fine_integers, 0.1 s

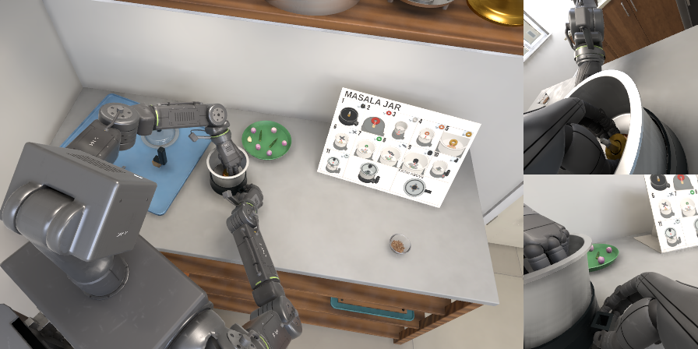R 524 131 24, 17 68 -71, 97 -25 0, 16, tips 12 23 105, 21 52 105, 5 52 105, -8 36 47, -18 35 43. L 540 206 53, 0 -1 -100, 26 97 -1, 24, tips 12 -21 104, 21 -58 106, 5 -57 105, -8 -36 47, -18 -35 43. Base. Camera 43 -269 1082, 45 31 -83, 62 -78 5
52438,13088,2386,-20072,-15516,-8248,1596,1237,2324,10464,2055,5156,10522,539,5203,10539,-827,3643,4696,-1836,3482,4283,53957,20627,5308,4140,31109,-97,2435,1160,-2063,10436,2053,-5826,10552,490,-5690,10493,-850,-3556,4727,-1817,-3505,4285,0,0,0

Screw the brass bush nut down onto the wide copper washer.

52453,13066,2397,-20091,-15504,-8265,121,1504,4211,9866,1917,4424,10266,479,4297,10139,-833,3657,4667,-1808,3485,4286,53978,20700,5305,320,31418,20,1149,1260,-2063,10436,2053,-5926,10552,490,-5790,10493,-887,-3497,4769,-1781,-3508,4276,4,-9,-4
